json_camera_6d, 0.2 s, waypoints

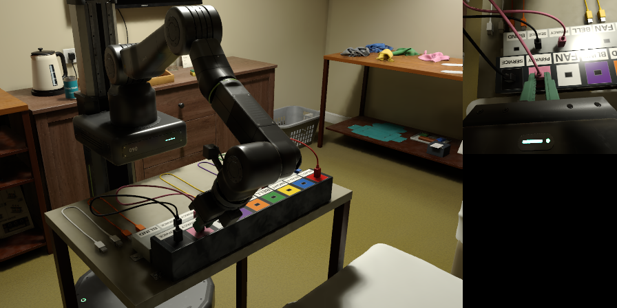R -58 144 900, -41 55 73, 75 -26 61, 15. Base. Camera 566, 0 -93 -38
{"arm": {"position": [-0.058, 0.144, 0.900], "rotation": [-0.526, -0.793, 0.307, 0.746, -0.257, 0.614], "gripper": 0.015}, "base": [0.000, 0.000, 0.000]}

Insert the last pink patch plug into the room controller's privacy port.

{"arm": {"position": [-0.058, 0.144, 0.900], "rotation": [-0.528, -0.790, 0.310, 0.746, -0.258, 0.614], "gripper": 0.000}, "base": [0.000, 0.000, 0.000]}
